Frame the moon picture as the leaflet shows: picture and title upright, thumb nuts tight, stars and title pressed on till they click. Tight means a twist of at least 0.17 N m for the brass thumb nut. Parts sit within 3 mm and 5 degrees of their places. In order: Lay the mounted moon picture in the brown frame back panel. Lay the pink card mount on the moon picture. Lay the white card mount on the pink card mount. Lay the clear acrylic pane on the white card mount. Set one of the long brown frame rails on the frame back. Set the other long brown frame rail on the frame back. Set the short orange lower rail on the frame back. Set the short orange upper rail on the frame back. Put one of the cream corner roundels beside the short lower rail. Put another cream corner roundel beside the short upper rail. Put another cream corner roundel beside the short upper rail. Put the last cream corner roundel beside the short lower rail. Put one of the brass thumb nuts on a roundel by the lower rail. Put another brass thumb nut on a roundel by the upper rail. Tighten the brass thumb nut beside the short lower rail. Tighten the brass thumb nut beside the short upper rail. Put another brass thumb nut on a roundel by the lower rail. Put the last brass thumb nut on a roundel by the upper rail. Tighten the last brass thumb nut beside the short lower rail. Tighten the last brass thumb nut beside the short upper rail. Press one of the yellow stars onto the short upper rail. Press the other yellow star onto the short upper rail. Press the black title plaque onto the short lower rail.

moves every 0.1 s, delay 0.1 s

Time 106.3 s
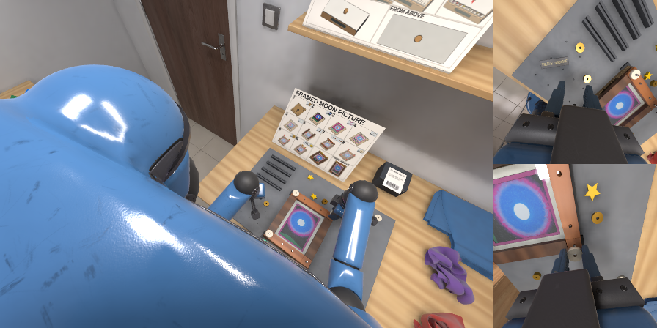C559 R591697307500600500560500580028e561648234 L510688324515597520599486497038e447647256

hold
hold
hold
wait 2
R500502500
R500503500
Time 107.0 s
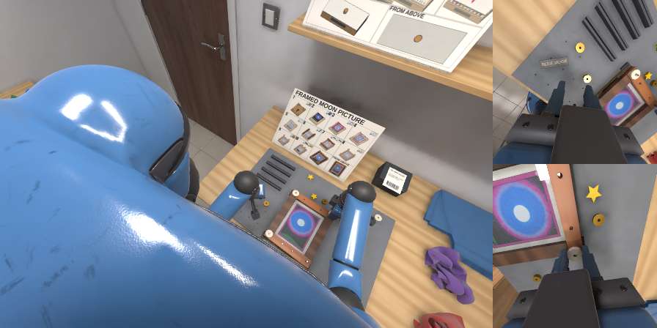C559 R591698308500600500560500580028e561648234 L510688324515597520599486497038e447647256

R500504499
R500504499
R500505500
R500505500
R500504500
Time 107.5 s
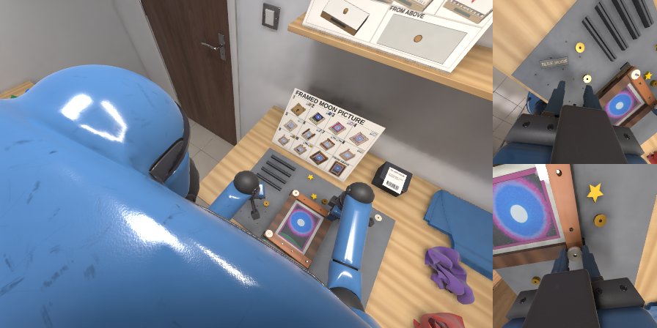C559 R591701308500600500560500580028e561648234 L510688324515597520599486497038e447647256

R500504500
R500504500
R500504500
R500504500
R500504500
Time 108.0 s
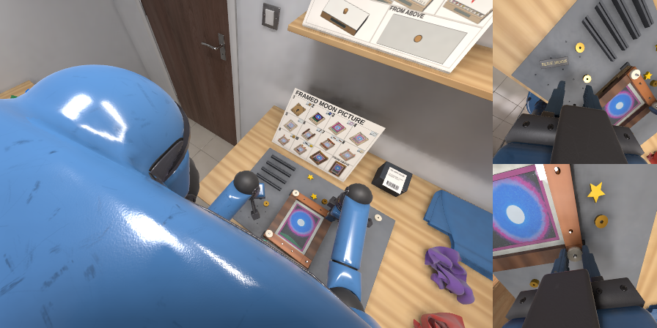C559 R591703308500600500560500580028e561648234 L510688324515597520599486497038e447647256

hold
hold
R500500500
hold
hold
hold
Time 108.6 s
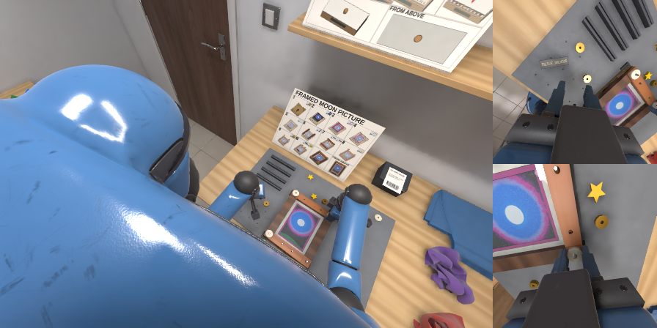C559 R591704308500600500560500580028e561648234 L510688323515597520599486497038e447647256

R500500500500500500515
R500500500500500500510
hold
hold
R500497500
R501490499
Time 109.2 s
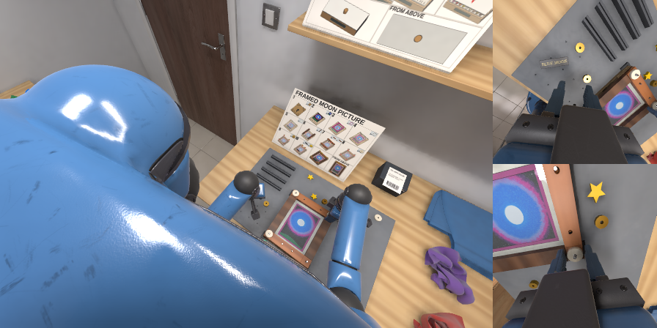C559 R591704308500600500560500580038e561648234 L510688323515597520599486497038e447647256

R508484500
R524484500
R539487500
R547492500
R551496500
